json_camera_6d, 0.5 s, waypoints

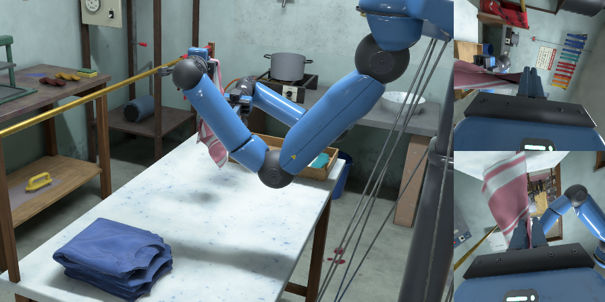R 1 -96 1520, -29 53 -79, 96 15 -25, 15. L -63 -257 1432, 15 -32 94, 5 -94 -33, 2. Base. Camera 759, 5 -92 -39
{"right": {"position": [0.001, -0.096, 1.520], "rotation": [0.016, 0.833, 0.554, 0.956, 0.150, -0.254], "gripper": 0.015}, "left": {"position": [-0.063, -0.257, 1.432], "rotation": [-0.988, -0.097, 0.120, 0.053, -0.943, -0.328], "gripper": 0.002}, "base": [0.000, 0.000, 0.000]}

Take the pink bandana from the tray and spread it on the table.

{"right": {"position": [0.000, -0.095, 1.519], "rotation": [0.015, 0.837, 0.547, 0.951, 0.156, -0.265], "gripper": 0.009}, "left": {"position": [-0.063, -0.258, 1.432], "rotation": [-0.989, -0.096, 0.115, 0.054, -0.943, -0.327], "gripper": 0.000}, "base": [0.000, 0.000, 0.001]}
